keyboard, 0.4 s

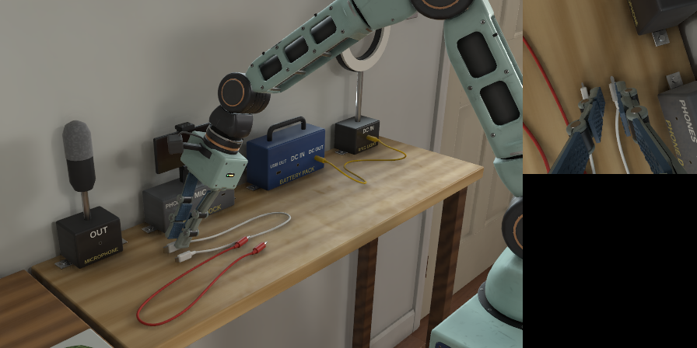R -148 535 972, -42 91 -3, -62 -26 74, 18. Base. Camera 575, 0 40 92, 100 1 0

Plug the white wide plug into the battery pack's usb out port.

> a2 f7 w2 i2 j2
